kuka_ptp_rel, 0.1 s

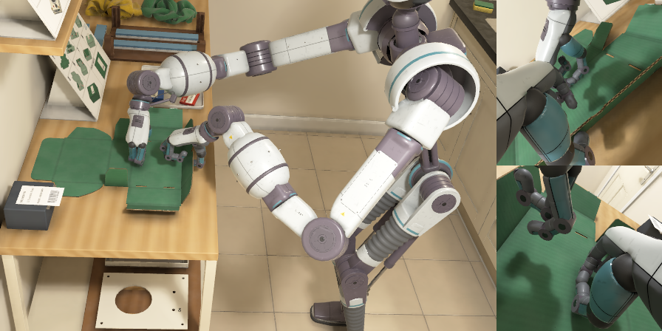R joints 78 21 -56 65 82 -67 -51, 828 -8 0, 1 2 -100, 18 98 2, 0, tips 24 49 131, 29 63 133, 9 56 79. L joints 54 27 -43 112 22 -81 36, 695 36 35, 5 -4 -100, -97 24 -6, 27, tips 25 -25 134, 25 -90 135, 8 -54 93. Torso joints 496. Base. Camera 722 1582 1246, -12 -78 -61, -99 7 11

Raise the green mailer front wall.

L: PTP_REL {A1 0.08, A2 -0.57, A3 -0.05, A4 -0.13, A5 -1.87, A6 -0.99, A7 1.47}
L: GRIP(25.7)
